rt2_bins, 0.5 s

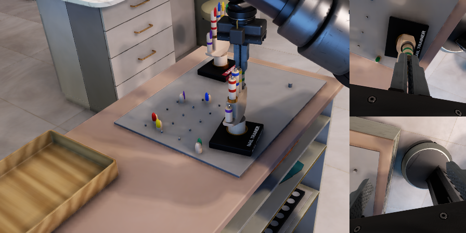R 400 -220 261, 0 0 -100, -68 -73 0, 110. L 415 261 217, 0 0 -100, -83 -56 0, 4. Camera -331 851 708, 74 -38 -56, -51 -86 -8

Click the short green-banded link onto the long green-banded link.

0 128 128 128 128 128 128 0 128 128 130 128 128 128 210
